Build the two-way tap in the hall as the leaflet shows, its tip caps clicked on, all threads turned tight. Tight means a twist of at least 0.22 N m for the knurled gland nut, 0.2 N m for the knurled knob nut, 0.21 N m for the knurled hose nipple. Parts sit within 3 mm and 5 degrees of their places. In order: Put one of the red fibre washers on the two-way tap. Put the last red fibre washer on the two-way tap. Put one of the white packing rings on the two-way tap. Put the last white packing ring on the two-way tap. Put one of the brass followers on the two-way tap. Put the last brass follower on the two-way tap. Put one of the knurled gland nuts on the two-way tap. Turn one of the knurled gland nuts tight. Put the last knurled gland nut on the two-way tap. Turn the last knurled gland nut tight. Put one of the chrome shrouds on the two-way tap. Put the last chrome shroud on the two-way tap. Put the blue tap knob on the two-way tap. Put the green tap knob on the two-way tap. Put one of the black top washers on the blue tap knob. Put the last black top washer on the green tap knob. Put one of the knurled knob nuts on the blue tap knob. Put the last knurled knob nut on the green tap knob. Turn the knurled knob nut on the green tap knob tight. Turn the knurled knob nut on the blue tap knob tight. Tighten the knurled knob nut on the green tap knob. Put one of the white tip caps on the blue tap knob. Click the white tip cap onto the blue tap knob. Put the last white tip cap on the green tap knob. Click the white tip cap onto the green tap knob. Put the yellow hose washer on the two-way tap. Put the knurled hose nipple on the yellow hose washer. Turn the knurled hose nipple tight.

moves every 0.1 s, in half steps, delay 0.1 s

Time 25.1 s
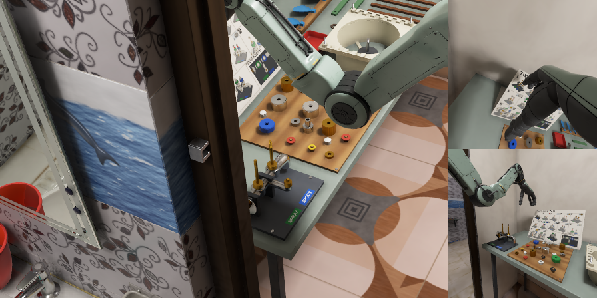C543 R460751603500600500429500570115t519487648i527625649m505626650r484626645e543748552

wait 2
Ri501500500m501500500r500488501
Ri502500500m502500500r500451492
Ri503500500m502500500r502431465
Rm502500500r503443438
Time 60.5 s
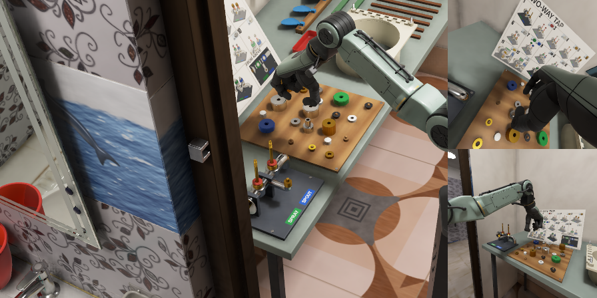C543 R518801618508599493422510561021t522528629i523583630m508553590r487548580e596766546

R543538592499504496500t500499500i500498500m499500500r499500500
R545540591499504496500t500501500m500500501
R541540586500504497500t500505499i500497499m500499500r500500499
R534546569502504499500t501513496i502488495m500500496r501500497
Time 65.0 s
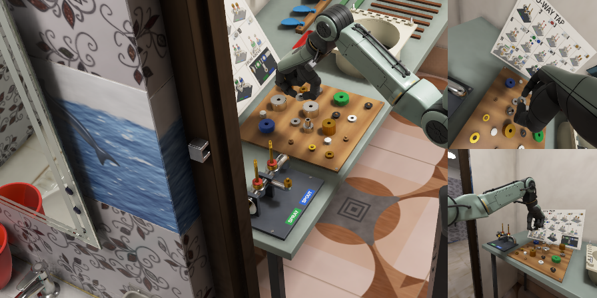C543 R517797615512599492421514560007t522536629i524572631m508553581r487550572e594765548

R458460409497492500500
R457466408499492498500
R453474406499494498500
R453482406497494500500
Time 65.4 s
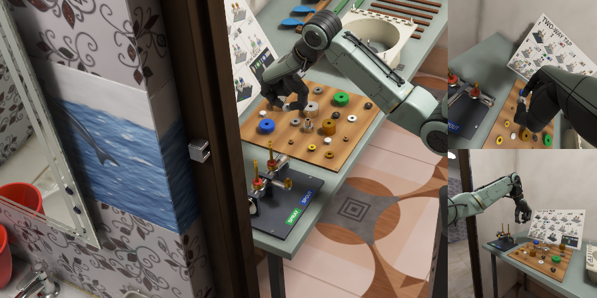C543 R508788595512599493418514556007t522536629i524572631m508553581r487550572e592766543

R455490406
R460498413498496501500
R472512439
R485520469
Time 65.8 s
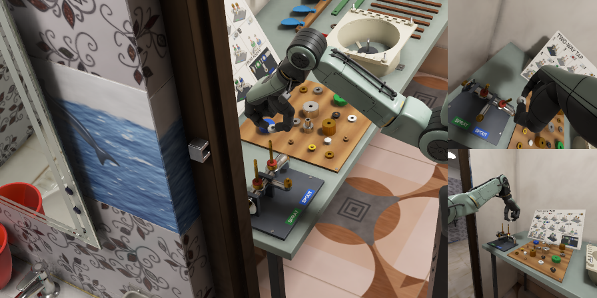C543 R498787575513599493417514553007t522536629i524572631m508553581r487550572e589766538

R494516489
hold
hold
hold
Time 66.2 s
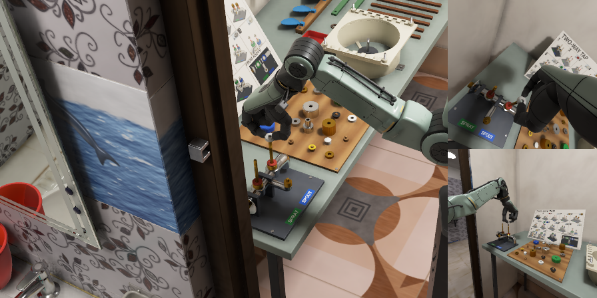C543 R497789573512599492417515553007t522536629i524572631m508553581r487550572e590766537

R499502496
hold
R500502497
R502502499
